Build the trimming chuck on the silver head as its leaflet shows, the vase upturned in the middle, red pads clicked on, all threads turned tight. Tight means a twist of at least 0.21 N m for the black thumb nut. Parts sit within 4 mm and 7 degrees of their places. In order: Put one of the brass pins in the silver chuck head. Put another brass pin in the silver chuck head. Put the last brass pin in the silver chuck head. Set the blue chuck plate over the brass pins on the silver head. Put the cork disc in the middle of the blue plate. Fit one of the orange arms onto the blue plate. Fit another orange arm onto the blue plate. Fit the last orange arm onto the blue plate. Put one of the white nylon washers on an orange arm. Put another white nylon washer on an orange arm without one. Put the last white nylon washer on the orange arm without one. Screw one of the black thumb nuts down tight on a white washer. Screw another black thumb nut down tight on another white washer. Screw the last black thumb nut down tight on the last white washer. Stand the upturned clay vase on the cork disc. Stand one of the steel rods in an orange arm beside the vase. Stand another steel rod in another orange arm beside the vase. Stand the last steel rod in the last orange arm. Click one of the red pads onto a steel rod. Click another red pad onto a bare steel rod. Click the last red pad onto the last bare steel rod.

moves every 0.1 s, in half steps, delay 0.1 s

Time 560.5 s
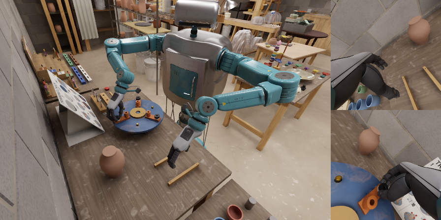C538 R436648421500600500426500433020t514527624i524560625m506564626e423585501 L514635350500600500566500575078t515500624i524407625m506407625e602572380

R503498500501612502500
R503500500503612500500e557520414
R504500502503612500500e561498416
R506500501503612500500e565482421
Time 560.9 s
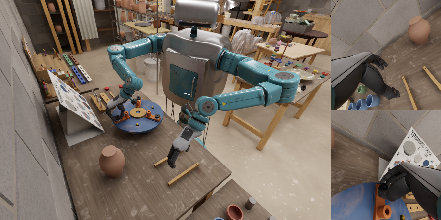C538 R436648421500600499400500507020t514527624i524560625m506564626e434588484 L514635350500600500566500575078t515500624i524407625m506407625e602572380

R507500499502612499500e567480427
R507498499500612500500e569492438
R509498498500606500500i498489496m500483492
R509498498500588497500
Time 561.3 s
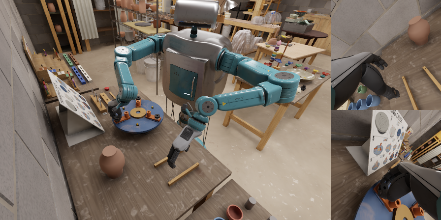C538 R435648422498600500436499577020t514527624i524560625m506564626e447586471 L514634350500600500566500575078t515500624i524407625m506407625e602572380

R510498500500566497500e551508468
R509498498499536498500e530498479
hold
R509498498500502497500
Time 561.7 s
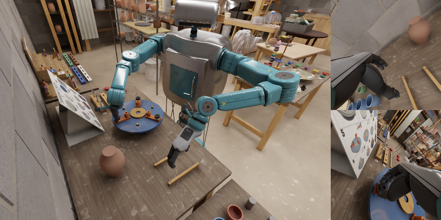C538 R435648422498600500471500596020t515527624i525560625m508564626e453588467 L514635350500600500566500575078t515500624i524407625m506407625e602572380

hold
hold
R502500499500500500500
hold
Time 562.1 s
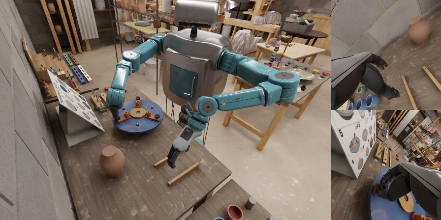C538 R435648422498600500472499596020t515527624i525560625m508564626e454588466 L514635350500600500566500575078t515500624i524407625m506407625e602572380

hold
hold
R500500500500500500500
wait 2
Rt504525491i497490496
